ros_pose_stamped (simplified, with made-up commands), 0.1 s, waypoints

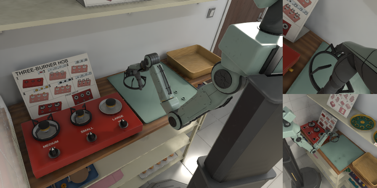R 610 216 129, 3 1 -100, 94 34 3, 115, tips 20 -23 142, 28 135 144, 6 136 145, -16 130 143. Base. Camera -385 467 909, 72 -23 -65, -22 -97 9
pose: {position: {x: 0.6101, y: 0.2164, z: 0.1294}, orientation: {x: 0.575, y: 0.818, z: 0.011, w: 0.009}}
gripper: {position: 0.1152}
thumb: {thumb_x: 0.0198, thumb_y: -0.0234, thumb_z: 0.1416}
index: {index_x: 0.0276, index_y: 0.1346, index_z: 0.1441}
middle: {middle_x: 0.0058, middle_y: 0.1357, middle_z: 0.1447}
ring: {ring_x: -0.0161, ring_y: 0.1300, ring_z: 0.1434}
base: {forward: 0.0000, left: 0.0000, turn_left: 0.000}

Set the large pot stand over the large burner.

pose: {position: {x: 0.5621, y: 0.2753, z: 0.1450}, orientation: {x: 0.587, y: 0.809, z: 0.006, w: 0.004}}
gripper: {position: 0.1148}
thumb: {thumb_x: 0.0168, thumb_y: -0.0103, thumb_z: 0.1446}
index: {index_x: 0.0260, index_y: 0.1216, index_z: 0.1482}
middle: {middle_x: 0.0066, middle_y: 0.1288, middle_z: 0.1458}
ring: {ring_x: -0.0142, ring_y: 0.1235, ring_z: 0.1452}
base: {forward: 0.0003, left: 0.0000, turn_left: 0.001}
